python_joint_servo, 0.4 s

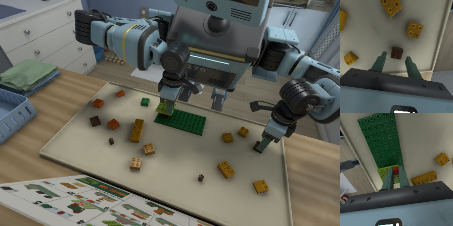R joints 146 28 -95 116 -73 87 -4, 429 -77 79, 0 -1 -100, 100 1 0, 15. L joints 128 61 -79 126 98 -99 -43, 432 265 51, 0 -1 -100, -95 32 0, 52. Torso joints 241. Base. Camera 888 47 552, -67 -18 -72, -32 94 6
right.servo_j([2.551, 0.484, -1.652, 2.024, -1.272, 1.518, -0.066])
right.gripper.move(0.015)
left.servo_j([2.238, 1.069, -1.387, 2.196, 1.703, -1.721, -0.757])
left.gripper.move(0.052)
torso.move(0.241)
base.move(0.000, 0.000, 0.000)

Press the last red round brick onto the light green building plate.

right.servo_j([2.543, 0.482, -1.658, 2.025, -1.281, 1.513, -0.065])
right.gripper.move(0.000)
left.servo_j([2.238, 1.068, -1.387, 2.195, 1.703, -1.722, -0.757])
